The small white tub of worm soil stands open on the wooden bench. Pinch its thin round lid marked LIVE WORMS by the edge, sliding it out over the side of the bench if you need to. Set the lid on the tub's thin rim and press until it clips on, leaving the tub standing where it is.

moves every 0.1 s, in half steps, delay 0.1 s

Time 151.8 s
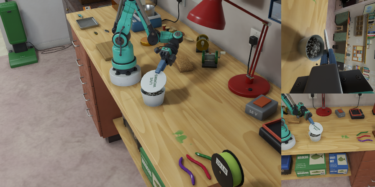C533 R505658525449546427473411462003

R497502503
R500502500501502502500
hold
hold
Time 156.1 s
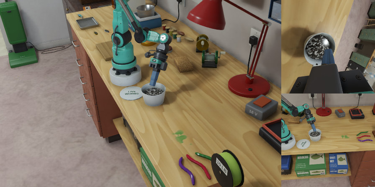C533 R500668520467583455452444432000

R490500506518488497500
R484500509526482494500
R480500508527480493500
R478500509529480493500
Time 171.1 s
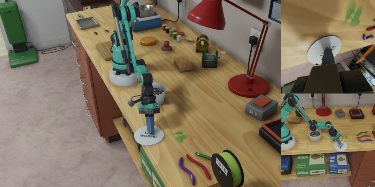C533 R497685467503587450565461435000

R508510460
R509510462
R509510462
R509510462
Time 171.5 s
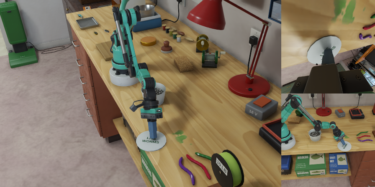C533 R498685460503587450565461435000

R508510460
R509510462
R509510462
R507510463
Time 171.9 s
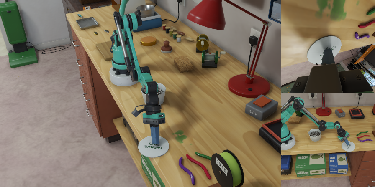C533 R501685452503587450565461435000

R507510463
R509510462
R509510462
R509510462
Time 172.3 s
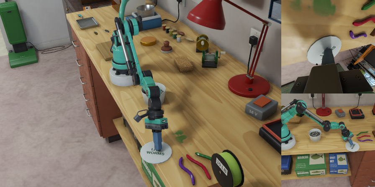C533 R502685444503587450565461435000

R507508465
R508508467
R507508474
R503504481499500498510
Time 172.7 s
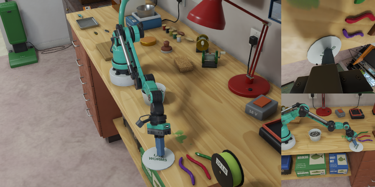C533 R504685439503587450565461435000

R501494491497500499508
R496482501494500500527
R483474516482500498500
R471474529471502498533
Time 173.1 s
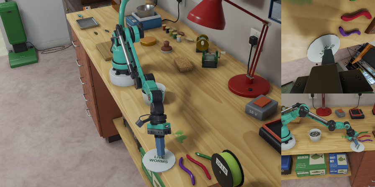C533 R503683438503585447565458437003

R465484537463502500500
R464498538461500498506
R464508529465500499500
R471514518471500498500
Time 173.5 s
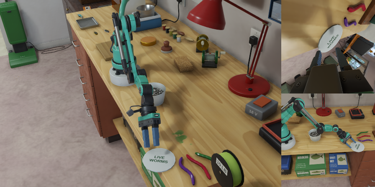C533 R495680446504567426564441450038

R484518502482500498500
R494518491
R501512491
hold
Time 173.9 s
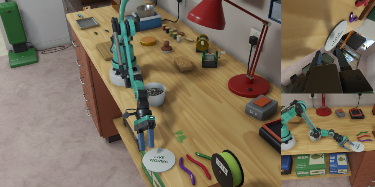C533 R492684446505558419563435457038

hold
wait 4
R501504491
R502508482499500498500
R501510480
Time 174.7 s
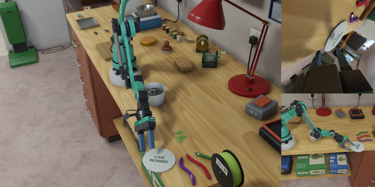C533 R493684445505559419563436457038

R501512480
R500512483
R500508489500500500461
R501504493
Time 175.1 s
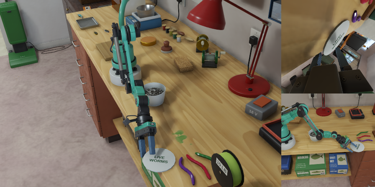C533 R493687440505558419563435457038

R500502496
R499502498
hold
hold
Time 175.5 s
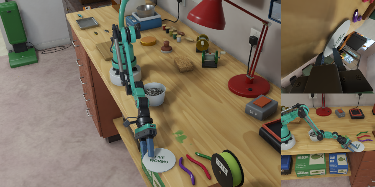C533 R493687439506557418562434458021

hold
hold
hold
R498504501503502501500
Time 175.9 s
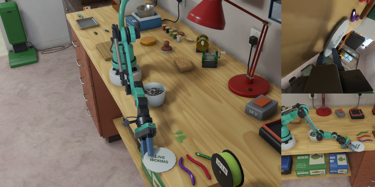C533 R493687440507556417561432459018

R498500501502504499500
R497494503500506496500
R498488505497508493500
R500480504493508488500
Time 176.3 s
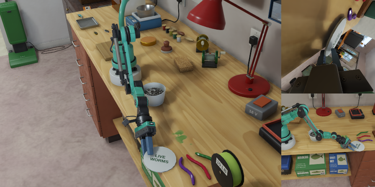C533 R493685440508553415558428460015

R501474504491508484500
R505472502489508483500
R508472499487506484500
R506480498491504488500
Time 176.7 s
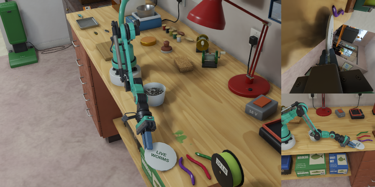C533 R494679440510543410544417465006

R504488499495502493510
R502494499
hold
hold
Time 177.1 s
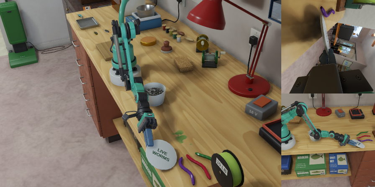C533 R495676440511537408538413469002

hold
hold
R501500502
R503500503503500497500
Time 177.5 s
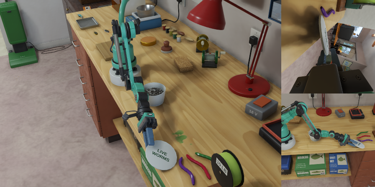C533 R495676440511538408538413469014

R507500506506498493500
R513502512509496490500
R520502518514494486500
R525500520516494481500
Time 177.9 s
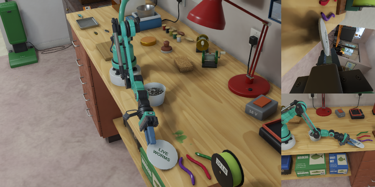C533 R497676442515542410534413465014

R528500521517494478500
R528502517513494480500
R525502514510494481500
R519500510507496484500
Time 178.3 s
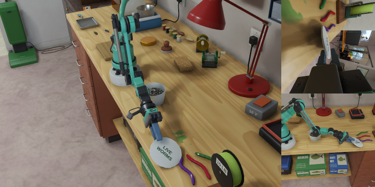C533 R503676446526549416522413456014

R510500504504496490500
R505500502
hold
hold
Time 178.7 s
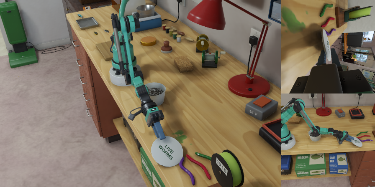C533 R505676447531549419518413454014

R500500500500500500486
hold
hold
hold
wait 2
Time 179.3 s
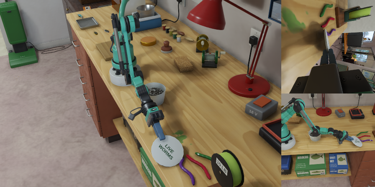C533 R505676447531549419518413454002

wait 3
R506496504500504500505
R515488511500510500500
R529476525500516500500
R539468538500522500500
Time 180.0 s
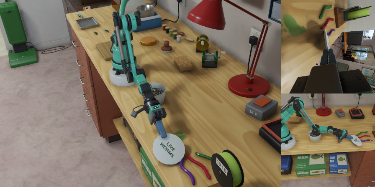C533 R508674449527549417515413453003

R541460555500530500500
R541456572500536500500
R533456584497536499500
R520462587497536499500
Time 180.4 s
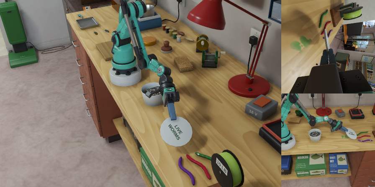C533 R517666463507550413505413451003

R510466595497538499500
R502474596498536501500
R493482602498534501500
R487488602500532500500
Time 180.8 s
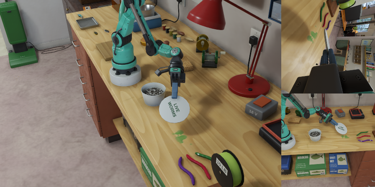C533 R518659484484548414492412453003

R481494602500532500500
R474498603500532500500
R468502603500532500500
R463504597502530499500
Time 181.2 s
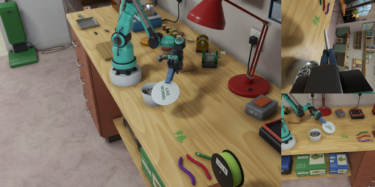C533 R513657506465547419481412457003

R464506588502526499500
R469506573501522502500
R476506553503516501500
R485506532502510499500
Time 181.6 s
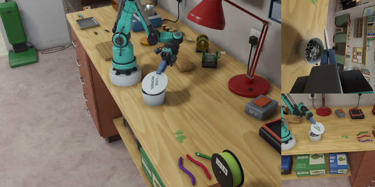C533 R506658524451546426474411462003

R493504514
hold
R500500500503502501500
hold
